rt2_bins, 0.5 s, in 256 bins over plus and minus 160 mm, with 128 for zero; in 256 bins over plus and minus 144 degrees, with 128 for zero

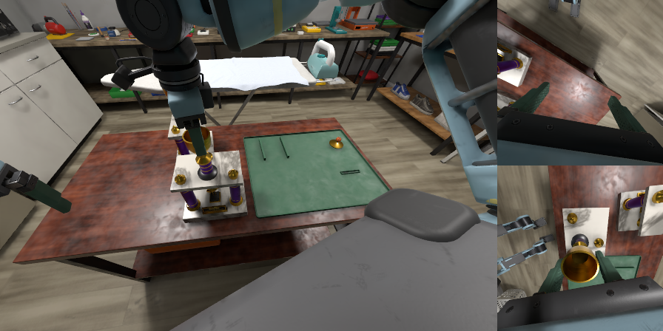R 505 -56 278, 0 0 -100, 99 -11 0, 56. L 477 265 246, 0 0 -100, 0 100 0, 110. Base. Head -26 49. Camera 206 -34 517, 59 -29 -76, -44 -90 0

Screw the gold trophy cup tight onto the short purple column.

0 128 128 128 128 128 164 96 128 128 128 128 128 128 0 128 128 128 128 128
